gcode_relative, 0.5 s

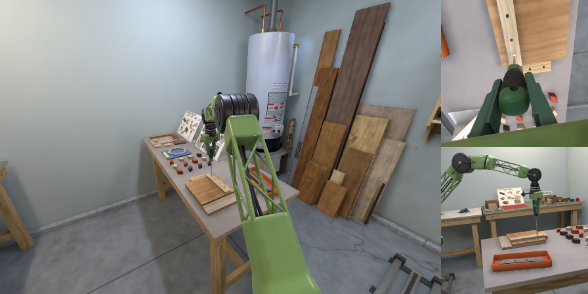R 1023 51 210, 0 0 -100, -46 89 0, 33. Base. Camera 31 177 670, 91 -17 -38, -19 -98 0

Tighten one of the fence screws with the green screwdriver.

G91 G1 X-0.1 Y0.0 Z-0.3 A-0.1 B0.0 C43.1 S23.5
